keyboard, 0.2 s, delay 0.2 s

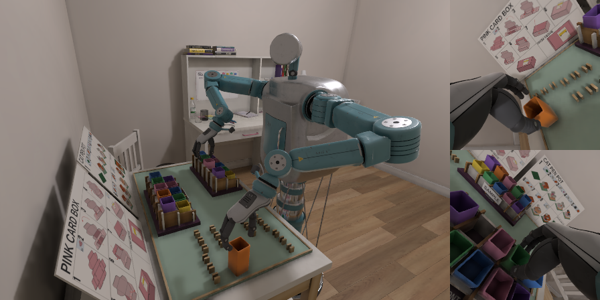R -92 452 1068, -3 100 5, -89 -1 -45, 40, tips 16 17 125, 24 72 125, 6 71 125. L 46 449 505, 0 100 0, 82 0 58, 61, tips 15 -9 124, 24 -85 126, 7 -85 126. Base. Camera 564, 1 37 93, 100 -2 0

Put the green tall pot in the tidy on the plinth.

R> r7 z5 thumb 0 -2 0 index 0 2 0 middle -1 1 0 L> f4 x17 thumb 0 -2 0 index 0 4 0 middle 0 5 0
